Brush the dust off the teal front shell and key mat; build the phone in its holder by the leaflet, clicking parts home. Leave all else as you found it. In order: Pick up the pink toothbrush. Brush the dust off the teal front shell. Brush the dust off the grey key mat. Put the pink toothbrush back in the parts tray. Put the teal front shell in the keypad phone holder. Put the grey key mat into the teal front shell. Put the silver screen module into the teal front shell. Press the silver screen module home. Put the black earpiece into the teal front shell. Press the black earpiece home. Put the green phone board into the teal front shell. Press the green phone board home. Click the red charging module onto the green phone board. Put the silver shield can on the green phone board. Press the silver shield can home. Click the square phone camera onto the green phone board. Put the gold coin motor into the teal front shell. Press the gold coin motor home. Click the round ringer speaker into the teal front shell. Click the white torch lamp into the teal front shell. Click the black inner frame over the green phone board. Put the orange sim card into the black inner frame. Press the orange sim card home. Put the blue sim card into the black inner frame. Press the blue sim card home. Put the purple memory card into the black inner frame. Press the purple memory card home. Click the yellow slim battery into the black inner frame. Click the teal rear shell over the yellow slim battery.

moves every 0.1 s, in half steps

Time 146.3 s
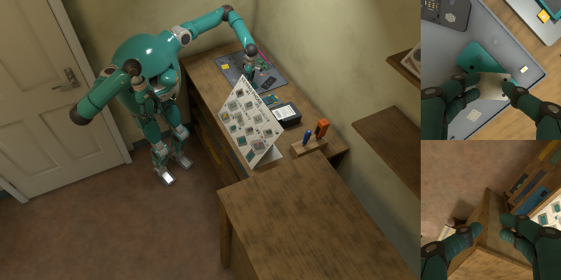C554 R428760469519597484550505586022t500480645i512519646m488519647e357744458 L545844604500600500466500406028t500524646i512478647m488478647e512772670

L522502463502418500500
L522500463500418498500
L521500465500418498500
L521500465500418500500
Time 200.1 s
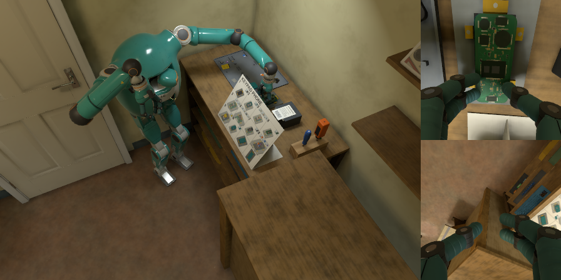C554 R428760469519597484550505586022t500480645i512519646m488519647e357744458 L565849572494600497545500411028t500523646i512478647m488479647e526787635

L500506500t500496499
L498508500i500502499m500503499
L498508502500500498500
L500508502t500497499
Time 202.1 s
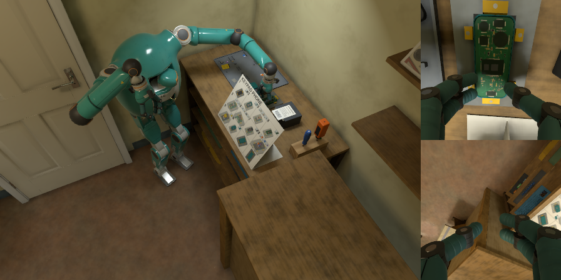C554 R428760469519597484550505586022t500480645i512519646m488519647e357744458 L566849572495600497545500410034t500526645i512475646m488474647e526787635

L531480512m500501500
L531488512
L521494507
L509498505
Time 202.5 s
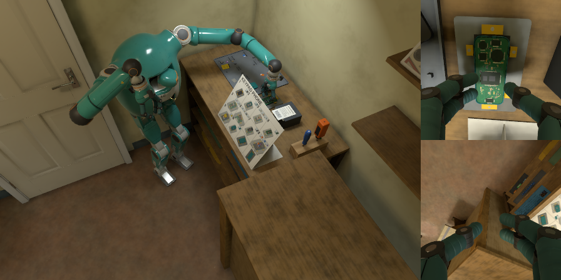C554 R428760469519597484550505586022t500480645i512519646m488519647e357744458 L571847574495600497545500411033t500526645i512476646m488475647e527785634

L502498502
hold
hold
L501502506504500501500
L500504514508500501500
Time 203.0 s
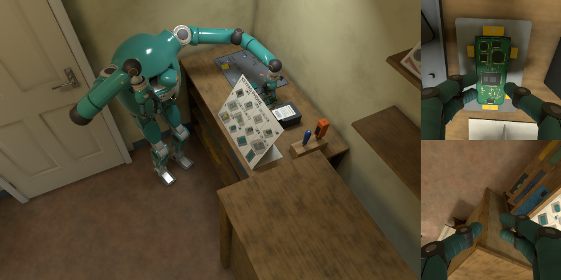C554 R428760469519597484550505586022t500480645i512519646m488519647e357744458 L572847575495600498545501411033t500526645i512476646m488475647e527785634

L499506520512500500500
L499506524514500500500
L499510524514500500500
L499516520512500500500
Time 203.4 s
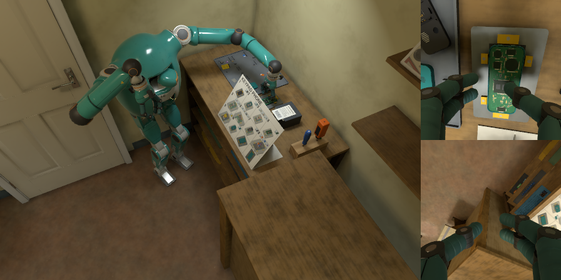C554 R428760469519597484550505586022t500480645i512519646m488519647e357744458 L571849580495600508545510411033t500526645i512476646m488475647e527785633

L498516512
L499512504
L500510502502500500500
L500510500
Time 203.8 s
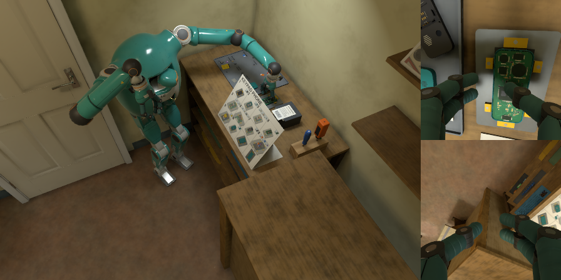C554 R428760469519597484550505586022t500480645i512519646m488519647e357744458 L571852582494599511545513411033t500526645i512476646m488475647e527786633

L500510500
L500512500
L500516502
L500520502
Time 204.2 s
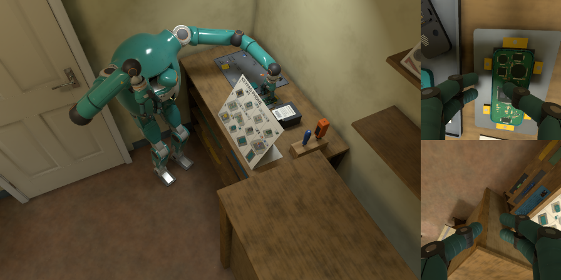C554 R428760469519597484550505586022t500480645i512519646m488519647e357744458 L571853582495599511545512411031t500524644i512476646m488475647e527787632

L499522504t500503501
L499522506t500504502
L497520506t500506503
hold
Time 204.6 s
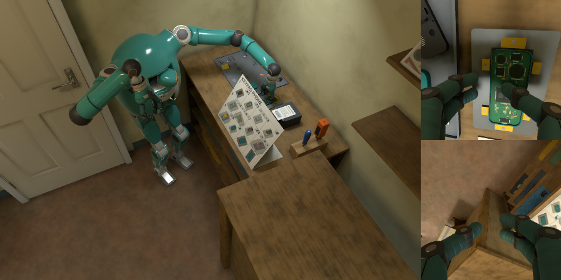C554 R427760469519597484550505586022t500480645i512519646m488519647e357744458 L572853581495599510545511411029t500522644i512476646m488475647e526787632

L497512506t500508504
L497502506
L497494504t500508503
L500488500502500500500t500507502
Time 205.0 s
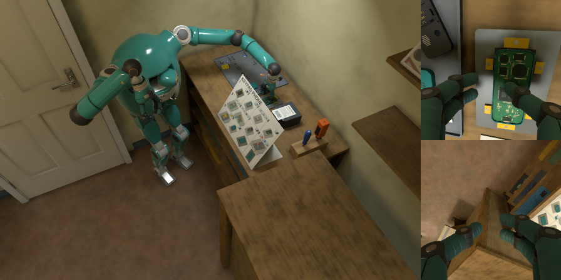C554 R428760469519597484550505586022t500480645i512519646m488519647e357744458 L571852582495599511545512411035t500528647i512476646m488475647e527787633

L501478490494500497500
L501472480489500494500t500499499
L498480469487500494500t500496499
L499488464487500494500
